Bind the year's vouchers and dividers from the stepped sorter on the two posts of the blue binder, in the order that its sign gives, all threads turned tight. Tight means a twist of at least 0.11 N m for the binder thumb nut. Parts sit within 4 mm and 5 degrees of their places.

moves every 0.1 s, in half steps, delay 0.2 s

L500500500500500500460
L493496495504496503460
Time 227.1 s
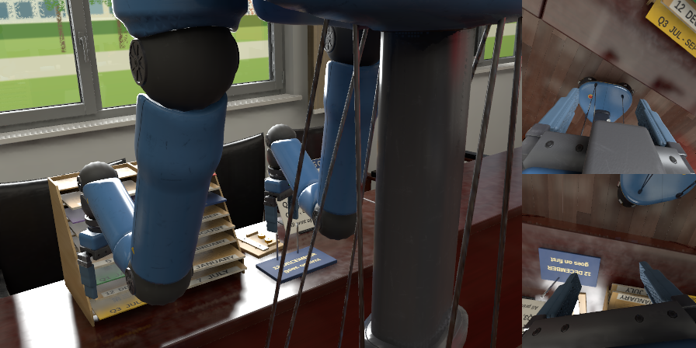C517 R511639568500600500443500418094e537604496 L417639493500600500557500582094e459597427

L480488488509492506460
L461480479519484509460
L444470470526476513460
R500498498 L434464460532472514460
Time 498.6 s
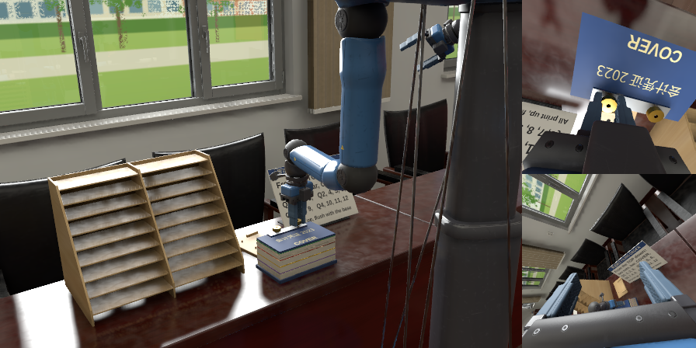C517 R622544685426551544566569530094e665580615 L524663625500600500423500436024e556600552

L500502500500500500509
hold
hold
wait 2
L500500498500492500500
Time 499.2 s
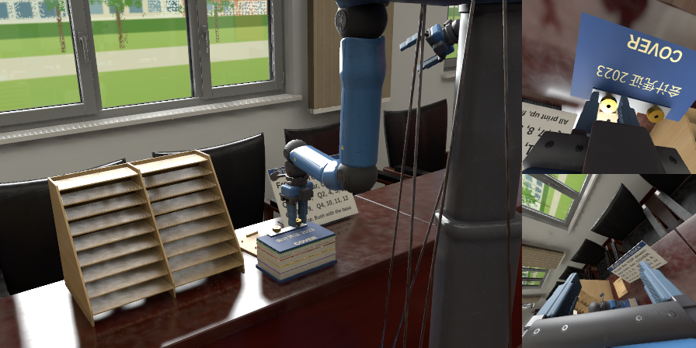C517 R622544685426551544566569530094e665580615 L524663625500600500423500437033e557600552

L500500498500454500500
L500500500502414500500
L500498500502398500500
L500498500500394500500
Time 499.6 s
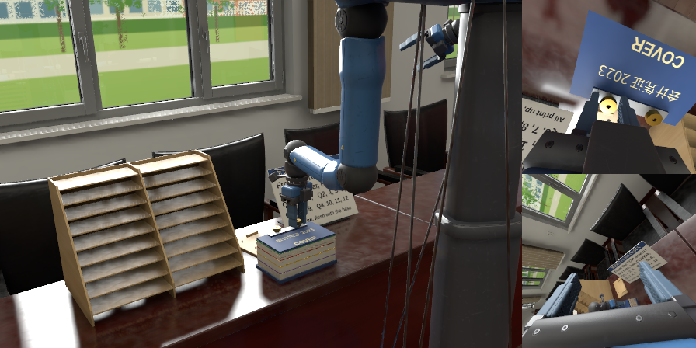C517 R622544685426551544566569530094e665580615 L524663625500600500441500420033e557600552

L502500500500394500500
L502500500500392500500
L500500500500392500500
L500498502500394500500
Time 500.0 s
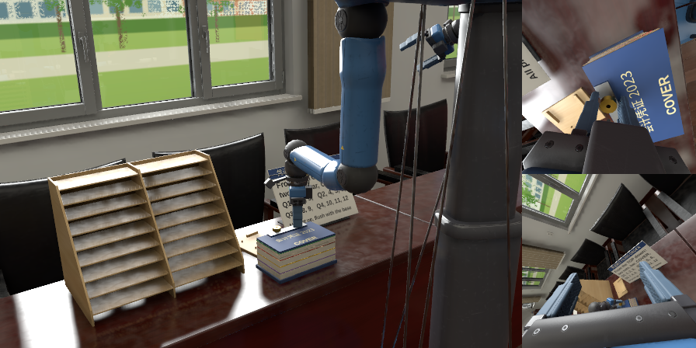C517 R622544685426551544566569530094e665580615 L524663625500600500528500404033e557600552

L500498500500394500500
L500500500500394500500
L500500500500392500500
L500500500502392500500
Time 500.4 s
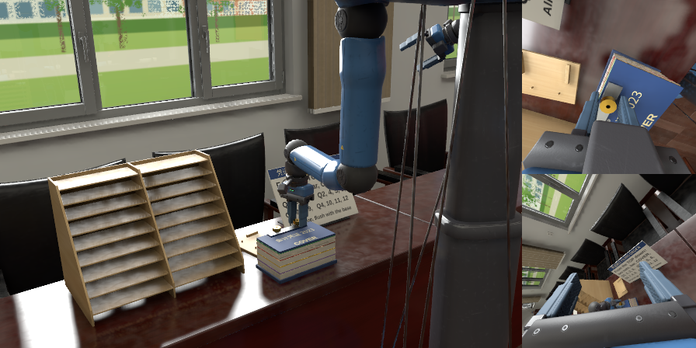C517 R622544685426551544566569530094e665580615 L524663625500600500589500455033e557600552

L500500500502394500500
L498500500500394500500
L498498500500394498500
L500498500500394498500
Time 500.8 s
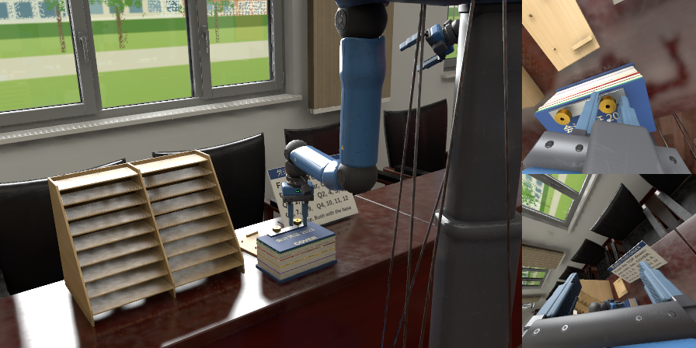C517 R622544685426551544566569530094e665580615 L524663625499600500594500535033e556600552

L500500500500394500500
L500500500500392500500
L500500498500392500500
L500498498500394500500
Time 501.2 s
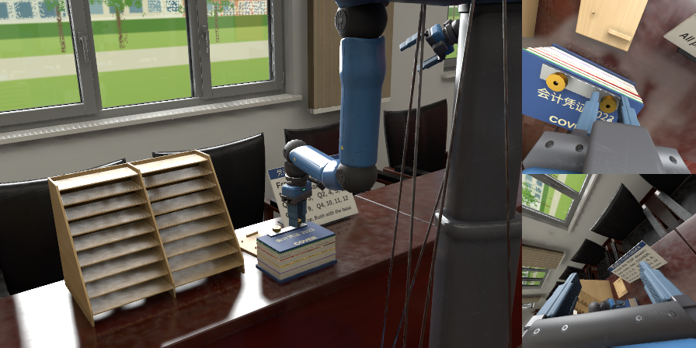C517 R622544685426551544566569530094e665580615 L524663625500600500538500592033e556600553

L500498500500394500500
L500500500500394500500
L500500500500392500500
L500500498500392500500
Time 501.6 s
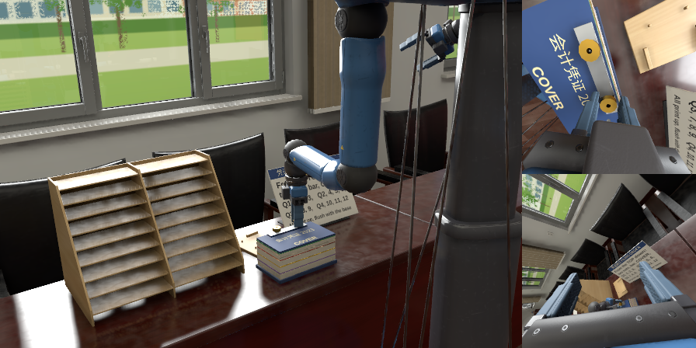C517 R622544685426551544566569530094e665580615 L524663625500600500468500595033e556600553

L500500498502394500500
L500500498502394500500
L500498500500394500500
L500498500500400500500
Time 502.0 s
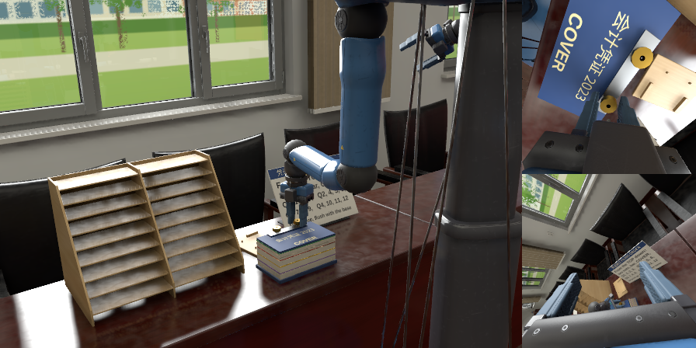C517 R622544685426551544566569530094e665580615 L524663625500600501405500531033e557600552

L500500500500438500500
L500500500500480500488
hold
hold
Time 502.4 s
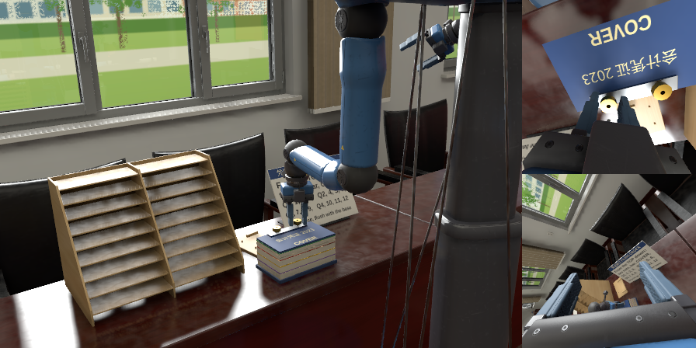C517 R622544685426551544566569530094e665580615 L524663625500600500401500484033e557600552

hold
hold
hold
L500498500500508500494
L500498500500546500500
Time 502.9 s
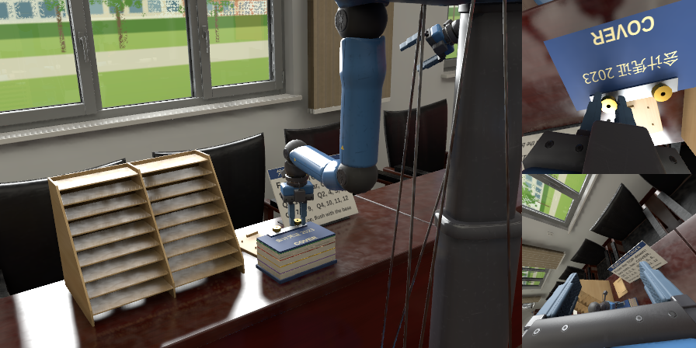C517 R622544685426551544566569530094e665580615 L524663625500600500401500484025e557600552

L500500500500586500500
L500500500500602500500
L500498500500606500500
L500498500500608502500
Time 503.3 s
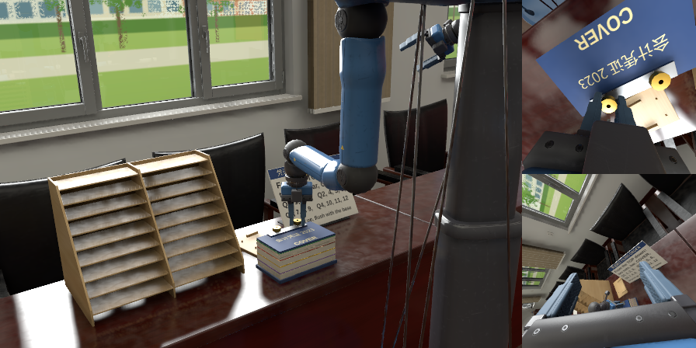C517 R622544685426551544566569530094e665580615 L524663625500600500404500528025e557600552

L500500500500608502500
L500500500500606500500
L500500502500606500500
L500500502500608500500
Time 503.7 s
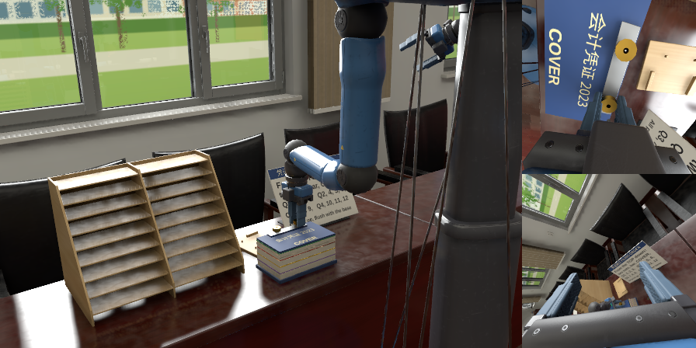C517 R622544685426551544566569530094e665580615 L524663625500600500464500593025e557600552

L500500502500606500500
L500500500500606500500
L500500500500608500500
L502500500500606500500
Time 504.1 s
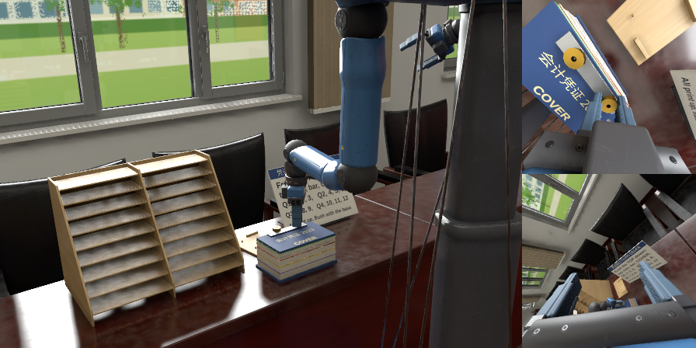C517 R622544685426551544566569530094e665580615 L524663625500600501544500590025e557600552

L502500500500606500500
L502500500500608500500
L502500500500608500500
L502500500500606502500
